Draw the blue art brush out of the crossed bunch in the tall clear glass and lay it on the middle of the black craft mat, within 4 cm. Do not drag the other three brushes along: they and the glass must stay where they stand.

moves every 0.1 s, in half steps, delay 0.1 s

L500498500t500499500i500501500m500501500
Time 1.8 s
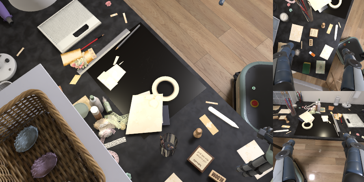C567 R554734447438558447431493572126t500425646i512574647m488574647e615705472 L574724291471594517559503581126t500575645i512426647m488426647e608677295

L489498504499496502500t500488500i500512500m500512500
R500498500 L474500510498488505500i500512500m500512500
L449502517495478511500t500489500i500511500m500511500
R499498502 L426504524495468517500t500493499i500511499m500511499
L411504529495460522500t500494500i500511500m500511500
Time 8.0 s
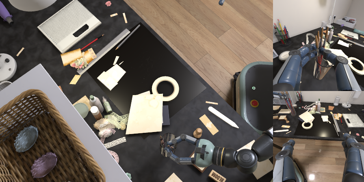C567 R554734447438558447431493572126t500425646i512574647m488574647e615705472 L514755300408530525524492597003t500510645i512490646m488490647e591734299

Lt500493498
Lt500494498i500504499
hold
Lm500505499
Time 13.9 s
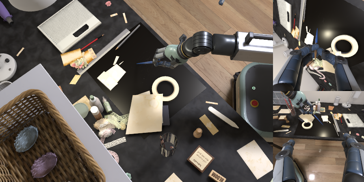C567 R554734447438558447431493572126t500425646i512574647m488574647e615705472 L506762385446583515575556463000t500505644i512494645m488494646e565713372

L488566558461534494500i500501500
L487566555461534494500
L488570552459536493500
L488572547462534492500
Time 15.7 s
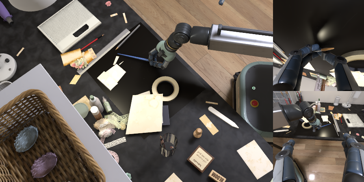C567 R554734447438558447431493572126t500425646i512574647m488574647e615705472 L502796401457590496556524421000t500504644i512494645m488495645e553738397

Lt500501500i500499500m500498500
Lt500512502i500490501m500489501
Lt500521502i500482501m500479502
Lt500525502i500482501m500478502
Lt500520500i500481500m500480500
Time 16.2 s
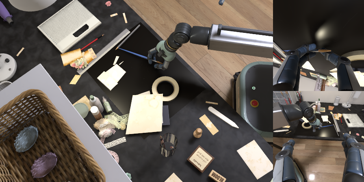C567 R554734447438558447431493572126t500425646i512574647m488574647e615705472 L502795401457590497556524421023t500519645i512479647m488478647e553738397

Lt500517500i500485499m500485499
Lt500514500i500488499m500489499
Lt500513501
Li500499500m500501500
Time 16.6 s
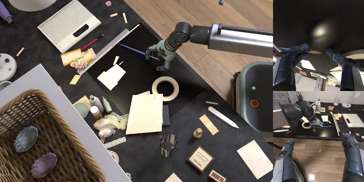C567 R554734447438558447431493572126t500425646i512574647m488574647e615705472 L502795401457590496556524421050t500531644i512464646m488463646e553737397

Lt500510502i500505501m500505501
Lm500506501
Lt500509503
Li500503500
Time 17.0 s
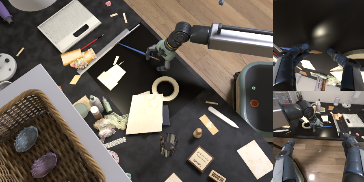C567 R554734447438558447431493572126t500425646i512574647m488574647e615705472 L502795401457590496556523421047t500533644i512468647m488468647e553737397

Lt500508503
L502506496i500501500
hold
L500504496t500507502
L500502496t500507501
L499496497
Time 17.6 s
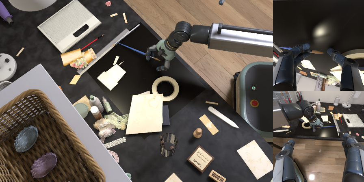C567 R554734447438558447431493572126t500425646i512574647m488574647e615705472 L503794401457590496556523421046t500532646i512469647m488469647e553737397

L499490497
L501474498
L503450499t500502500
L505430498t500496499
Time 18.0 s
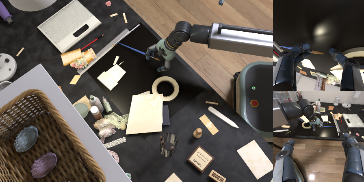C567 R554734447438558447431493572126t500425646i512574647m488574647e615705472 L502793401457590496556523421052t500539647i512469647m488469647e553736397

L510420498t500494499
L512426498t500494499
L513438499
L511456500
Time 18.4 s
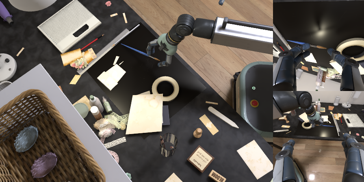C567 R554734447438558447431493572126t500425646i512574647m488574647e615705472 L504780401457590497556524421046t500532646i512469647m488469647e554725396

L507474499
hold
hold
hold
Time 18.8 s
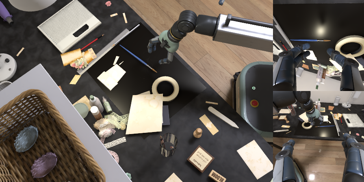C567 R554734447438558447431493572126t500425646i512574647m488574647e615705472 L505777401457590497556524421045t500532645i512469647m488469647e555722396

L500498500
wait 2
Lt500503501i500497501m500497501
Lt500515504i500485503m500485503
Lt500528503i500472502m500472502
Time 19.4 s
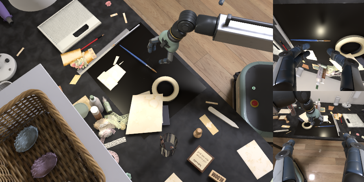C567 R554734447438558447431493572126t500425646i512574647m488574647e615705472 L505777401457590496556524421046t500532646i512469647m488469647e555722396

Lt500537499i500468500m500468500
Li500471497m500471497
Li500481497m500481497
Lt500508498
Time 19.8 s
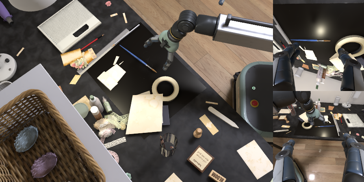C567 R554734447438558447431493572126t500425646i512574647m488574647e615705472 L505777401457590496556524421115t500568648i512436649m488436649e555722396

hold
Lt500500499i500501500m500502500
L499500497502496501500t500488500i500512500m500512500
L497500497504490500500
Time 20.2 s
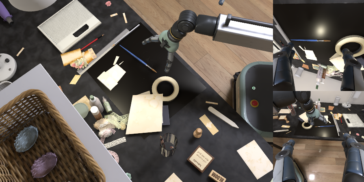C567 R554734447438558447431493572126t500425646i512574647m488574647e615705472 L505777401457590496556524421126t500574646i512427647m488428647e555722396

L495504496507482499500t500489499i500510499m500510499
L493506495512474498500t500493499i500510499m500509499
L492508494513468499500t500494500i500511500m500510500
L490508493515464500500t500494500i500512500m500511500
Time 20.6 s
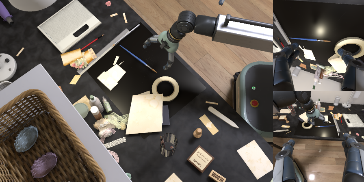C567 R554734447438558447431493572126t500425646i512574647m488574647e615705472 L504778400458591496564526428100t500560645i512443647m488442647e554723396

L490508493516464498500t500494500i500512499m500512500
L491510496516464498500t500493500i500512495m500511497
L491510496514464497500t500492500i500512489m500512491
L491512496514464497500t500492500i500513486m500513485
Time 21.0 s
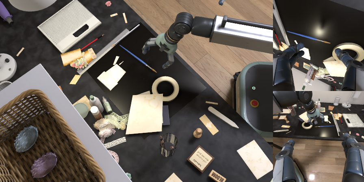C567 R554734447438558447431493572126t500425646i512574647m488574647e615705472 L503779399459591496577532444078t500552646i512458644m488457645e551724396

L491512496513464499500t500491496i500511489m500511487
L493512497513466499500t500491493i500510494m500510492
L493512497513466499500t500491489i500509498m500510497
L493512497516464498500t500488487i500512499m500512499
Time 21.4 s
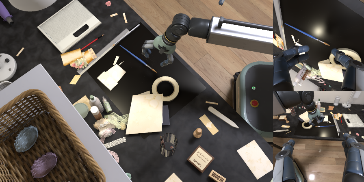C567 R554734447438558447431493572126t500425646i512574647m488574647e615705472 L501781399461592495586534462052t500541641i512472631m488471631e549725396

L493512497516464498500t500489491i500506500m500511500
L493512497514464497500t500491495i500505500m500505500
L493512497513464499500t500494499i500503500m500504500
L495512498513464499500t500495500i500503500
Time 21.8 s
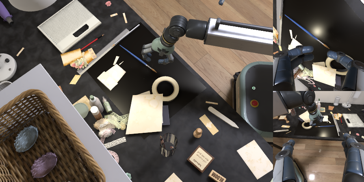C567 R554734447438558447431493572126t500425646i512574647m488574647e615705472 L500784398463593495592536482029t500528630i512481631m488482631e547727396

L495512498513464499500t500492500
L495512498513464499500
L495514498513464499500t500494500
L495514498513464499500t500500499i500501499
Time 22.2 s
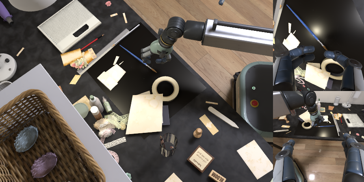C567 R554734447438558447431493572126t500425646i512574647m488574647e615705472 L499786398464593494593536503020t500520630i512483631m488484631e545728395

L495514498513464499500t500500499i500501500
L496514500512464498500t500499499i500501499m500501499
L496514500512462498500t500497499i500503499m500502499
L496514500512462498500t500498500i500499500m500499500
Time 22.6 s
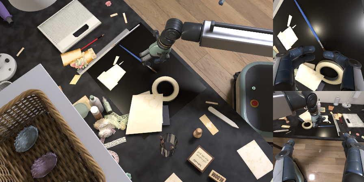C567 R554734447438558447431493572126t500425646i512574647m488574647e615705472 L498788398466594494591535522019t500520629i512484630m488484630e544730395

L496512500513462499500t500499501i500499501m500499501
L495512498513464499500
L495512498512464498500
L495514498512464498500
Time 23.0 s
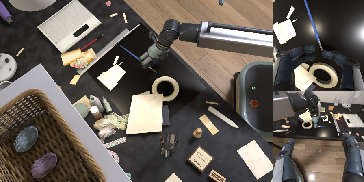C567 R554734447438558447431493572126t500425646i512574647m488574647e615705472 L498791398468594494584532544017t500518630i512484631m488483631e541732396

L496514500512464498500
L496514500512464498500
L496514500512464498500
L496512500509466500500
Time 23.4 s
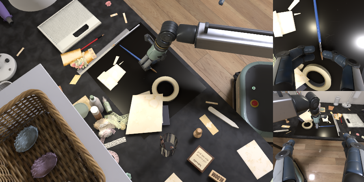C567 R554734447438558447431493572126t500425646i512574647m488574647e615705472 L497793398470595493574528562017t500518630i512484631m488483631e539734396

L497510501509472500500
L499508502506478501500
L500504500504486500500
L500502500
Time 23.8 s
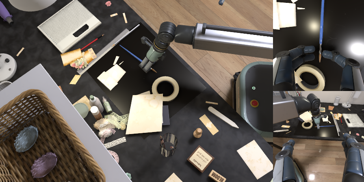C567 R554734447438558447431493572126t500425646i512574647m488574647e615705472 L496795398471595493563525573017t500518630i512484631m488483631e538735396

hold
hold
hold
L501508498500504500500
L501516498500510500500
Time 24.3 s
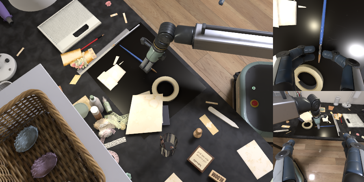C567 R554734447438558447431493572126t500425646i512574647m488574647e615705472 L496795398471596493562524575017t500518630i512484631m488483631e538735396

L501522498499514497500
L501522498499514497500
L501518498
L501516498
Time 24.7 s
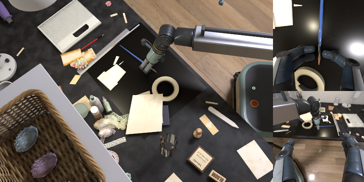C567 R554734447438558447431493572126t500425646i512574647m488574647e615705472 L496799398472596494567524571017t500518630i512484631m488483631e538738395

hold
hold
hold
Lt500495501i500505500m500505500
hold
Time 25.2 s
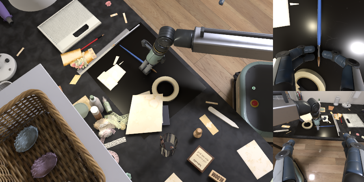C567 R554734447438558447431493572126t500425646i512574647m488574647e615705472 L497800398472596495568523570016t500517629i512484631m488483631e538739395

L500504500499500502500i500505500m500505500
Lt500496500i500506500m500505500
Lt500496500i500505500m500505500
Li500506500m500505500
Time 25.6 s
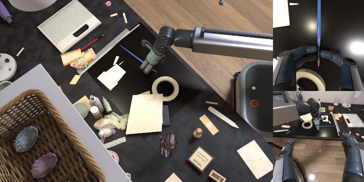C567 R554734447438558447431493572126t500425646i512574647m488574647e615705472 L497800398472596495568524570004t500512630i512490631m488490631e538739395

Lt500496500i500505500m500506500
Lt500500499i500501499m500501499
Lt500498498i500503497m500501498
Lm500501498
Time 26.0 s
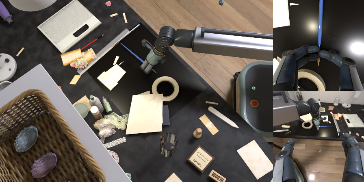C567 R554734447438558447431493572126t500425646i512574647m488574647e615705472 L497800398471596495568524570001t500510630i512492632m488493631e538739395

L501502498t500497498i500504498m500502499
hold
hold
L501494498
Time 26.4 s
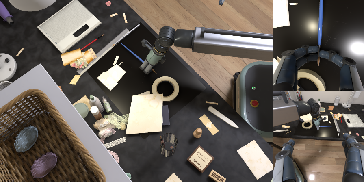C567 R554734447438558447431493572126t500425646i512574647m488574647e615705472 L496800398471596495568524570001t500510629i512492631m488493630e538739395

L501488498
L503480499
L504474500
L504472500
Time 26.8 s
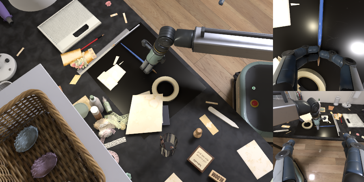C567 R554734447438558447431493572126t500425646i512574647m488574647e615705472 L497799397471596495568524570001t500511629i512492631m488493630e539737395

L504472500t500497499i500503498m500501500
L502478501
hold
hold
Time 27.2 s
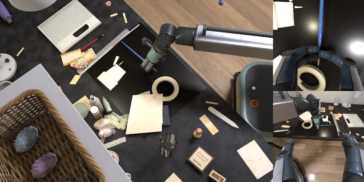C567 R554734447438558447431493572126t500425646i512574647m488574647e615705472 L497795397471596495568524570001t500511630i512492631m488493631e539735395

hold
hold
L502498501503492499500
L506496501504484500500
L510494502509472500500
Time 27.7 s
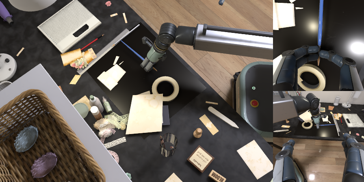C567 R554734447438558447431493572126t500425646i512574647m488574647e615705472 L497795398472596495566524571001t500510630i512492631m488493631e539734395

L512492503512464498500
L513490506513458499500
L513490506513456499500
L511492505513454499500
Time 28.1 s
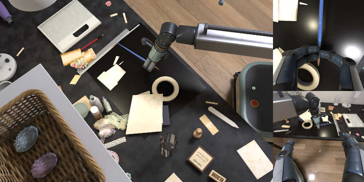C567 R554734447438558447431493572126t500425646i512574647m488574647e615705472 L499794398473596495552519583001t500510630i512492631m488493631e540733395

L511492505513454499500
L509492504513454499500
L509494504513454499500
L509494504513454499500
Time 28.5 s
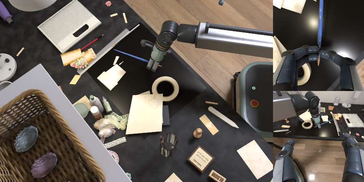C567 R554734447438558447431493572126t500425646i512574647m488574647e615705472 L501793399474597496532513594001t500510630i512492631m488493631e541732396

L507496503513454499500
L507496503513456499500
L506498501513456499500
L506498501513456499500
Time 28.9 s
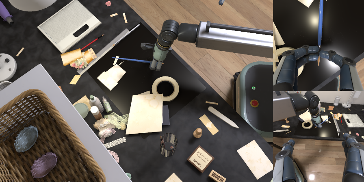C567 R554734447438558447431493572126t500425646i512574647m488574647e615705472 L502792400476597497505505600001t500510630i512492631m488493631e541732396

L506500501513454499500
L504502502513454499500
L504504502513454499500
L504506502513454499500
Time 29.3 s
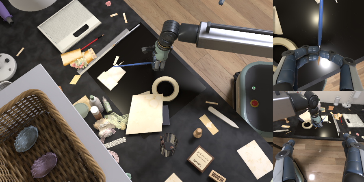C567 R554734447438558447431493572126t500425646i512574647m488574647e615705472 L503793400477597498481498598001t500510630i512492631m488493631e541732395

L504508500513454499500
L503510499515454500500
L502512501513456499500
L502516501513462499500
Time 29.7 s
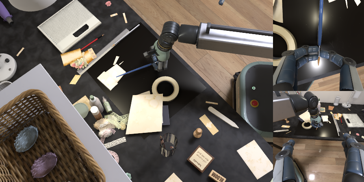C567 R554734447438558447431493572126t500425646i512574647m488574647e615705472 L503794400477597499457491590001t500510630i512492631m488493631e542733395

L502518501509472500500
L500520500506482501500
L500520500
L500516500
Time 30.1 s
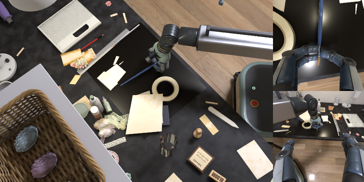C567 R554734447438558447431493572126t500425646i512574647m488574647e615705472 L503797400477597501444486582001t500510630i512492631m488493631e542736394

L500512500
hold
hold
hold
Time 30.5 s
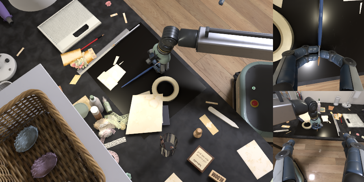C567 R554734447438558447431493572126t500425646i512574647m488574647e615705472 L503799400477597501443486581001t500510630i512492631m488493631e542737394

hold
Lt500498499i500502499m500501500
Lt500500501i500501500m500501500
Lt500502500i500498500m500498500
Lt500505500i500495500m500495500
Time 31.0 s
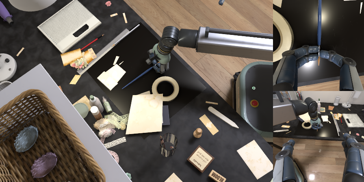C567 R554734447438558447431493572126t500425646i512574647m488574647e615705472 L503799400477597501443486581000t500510630i512493631m488493631e542737394

Lt500511499i500488500m500488500
Lt500520500i500479500m500479500
hold
Lt500511500i500487500m500487500
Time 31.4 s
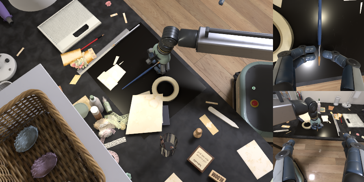C567 R554734447438558447431493572126t500425646i512574647m488574647e615705472 L503799400477597501443486581029t500525630i512478631m488478631e542737394

hold
Lm500496500
Lm500497500
Lm500497500
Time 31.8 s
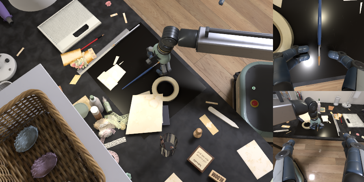C567 R554734447438558447431493572126t500425646i512574647m488574647e615705472 L503799400477597501443486581045t500532630i512470631m488470631e542737394

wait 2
L501496498
L501494498
L503486499
L502474501m500501500
L506452501
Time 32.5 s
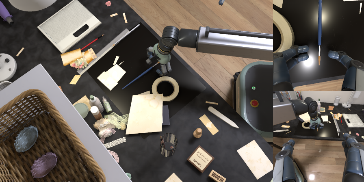C567 R554734447438558447431493572126t500425646i512574647m488574647e615705472 L503798400477597501443486581046t500532630i512469631m488468631e542736394

L515426500
L528406497
L542396494
L548402495
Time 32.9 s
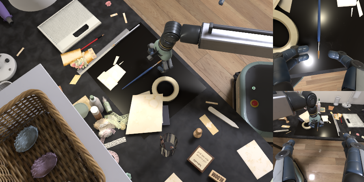C567 R554734447438558447431493572126t500425646i512574647m488574647e615705472 L506787400477597501443486581046t500532630i512469631m488469631e545726394

L546418494
L535444495
L521468496
hold
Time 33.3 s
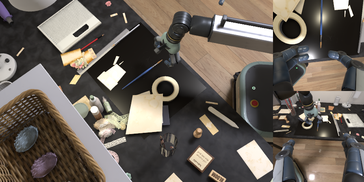C567 R554734447438558447431493572126t500425646i512574647m488574647e615705472 L512776399477597501443486581046t500532630i512469631m488469631e551718393

hold
hold
hold
hold
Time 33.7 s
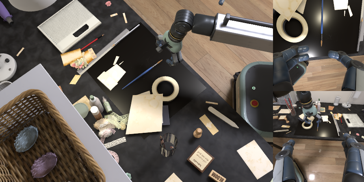C567 R554734447438558447431493572126t500425646i512574647m488574647e615705472 L513774399477597501443486581046t500532630i512469631m488469631e552716393

hold
hold
hold
hold
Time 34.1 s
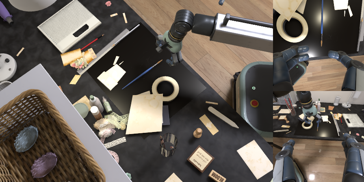C567 R554734447438558447431493572126t500425646i512574647m488574647e615705472 L513774399477597501443486581046t500532630i512469631m488469631e552716393

hold
hold
hold
hold
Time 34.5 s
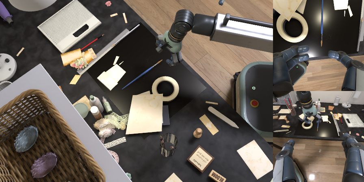C567 R554734447438558447431493572126t500425646i512574647m488574647e615705472 L513774399477597501443486581046t500532630i512469631m488469631e552716393

done
